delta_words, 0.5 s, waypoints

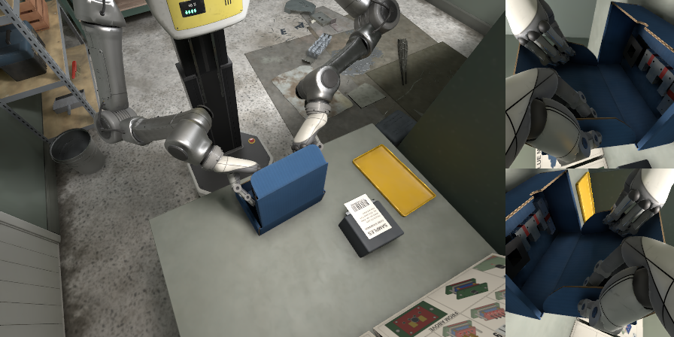R -16 612 265, 30 67 -68, 92 -2 39, 0, tips 18 47 131, 23 60 134, 6 60 134, -11 63 129. L 160 613 363, 42 67 -61, 82 2 58, 0, tips 18 -47 132, 24 -60 134, 6 -60 134, -11 -68 130. Base. Camera 766, -3 86 51, 100 3 0

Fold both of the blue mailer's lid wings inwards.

R left 11 down 20 away 25 tipnear 16 tipright 9t502524488i499484493m500497499r500501500 L left 12 down 19 away 24 tipnear 16 tipright 9t503474487i498516493m500506497r499498500 B500500500
